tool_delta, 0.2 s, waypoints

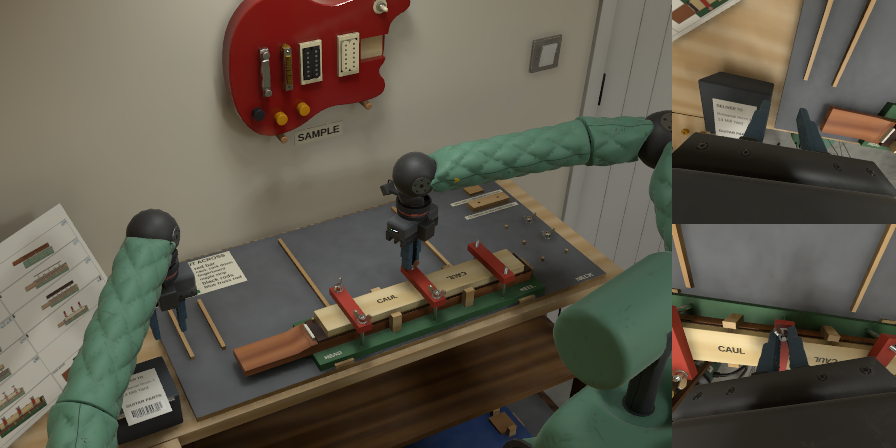R 142 1041 1358, 0 100 1, 68 0 73, 13. L -314 1016 1131, 0 100 0, 90 0 43, 38. Base. Camera 1150, -1 57 82, 100 1 0

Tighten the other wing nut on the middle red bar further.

R499500499500500539488 L500500500500500500500 B500500500
